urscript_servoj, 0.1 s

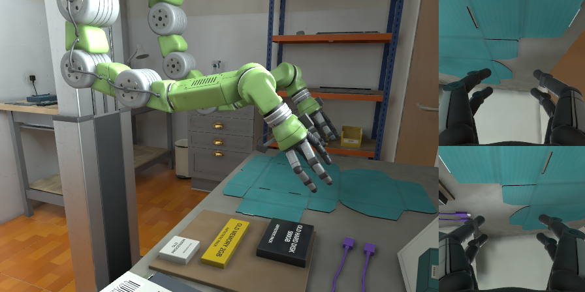R joints 0 -9 72 38 27 -73 -73, 686 -175 941, 62 10 -78, -6 99 8, 90, tips 18 -53 146, 18 53 147, -18 53 146, -18 -53 146. L joints 2 16 15 86 35 -93 -65, 687 182 940, 61 -11 -78, 7 99 -9, 70, tips 18 43 146, 18 -43 147, -18 -43 147, -18 43 146. Torso joints 741. Base. Camera 715 -885 1189, -35 90 -27, 93 37 1
servoj([0.0060, -0.1507, 1.2505, 0.6592, 0.4752, -1.2815, -1.2696]) # right
rq_move(73) # right
set_thumb([0.018, -0.053, 0.146]) # right
set_index([0.018, 0.053, 0.147]) # right
set_middle([-0.018, 0.053, 0.146]) # right
set_ring([-0.018, -0.053, 0.146]) # right
servoj([0.0283, 0.2707, 0.2532, 1.4990, 0.6195, -1.6254, -1.1361]) # left
rq_move(114) # left
set_thumb([0.018, 0.043, 0.146]) # left
set_index([0.018, -0.043, 0.147]) # left
set_middle([-0.018, -0.043, 0.147]) # left
set_ring([-0.018, 0.043, 0.146]) # left
set_torso([0.741])
set_base([0.000, 0.000, 0.0000])

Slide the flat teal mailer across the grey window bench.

servoj([0.0067, -0.1449, 1.2126, 0.6547, 0.4632, -1.2376, -1.2900]) # right
set_thumb([0.018, -0.054, 0.146]) # right
set_index([0.018, 0.053, 0.146]) # right
set_middle([-0.018, 0.054, 0.147]) # right
set_ring([-0.018, -0.053, 0.147]) # right
servoj([0.0276, 0.2665, 0.2292, 1.4815, 0.5970, -1.5673, -1.1652]) # left
rq_move(113) # left
set_base([0.000, 0.000, -0.0001])
